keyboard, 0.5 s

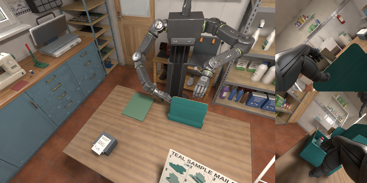R 160 908 756, 37 91 -18, 82 -41 -41, 71, tips 13 -2 105, 17 81 106, 3 81 105, -11 81 103, -23 82 89. L 291 656 584, -27 88 -38, 50 47 73, 43, tips 13 -12 104, 18 -67 106, 3 -67 105, -10 -68 102, -23 -70 92. Base. Camera 1832, -6 71 70, 100 9 0

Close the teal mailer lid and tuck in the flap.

R> a1 f5 x12 index 0 -1 0 middle 1 -1 0 L> a6 f35 s6 i1 l1 x17 thumb 0 -6 0 index 0 8 0 middle 0 7 0 ring 0 9 0 little 0 9 0
